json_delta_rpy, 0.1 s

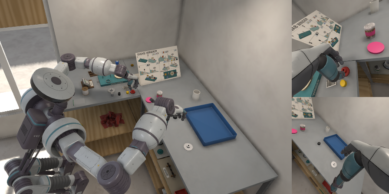R 661 -495 315, 0 0 -100, 100 0 0, 119, tips 21 -14 152, 30 130 154, 6 130 155. L 854 172 57, 0 0 -100, -99 -13 0, 25, tips 22 -35 153, 34 -81 155, 9 -81 155. Base. Camera -129 -1147 1387, 49 57 -66, 78 -63 4

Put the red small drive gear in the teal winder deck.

{"left": {"position": {"x": -0.2, "y": 0.0, "z": -3.1}, "rotation": {"roll": 0.0, "pitch": 0.0, "yaw": -0.2}}}
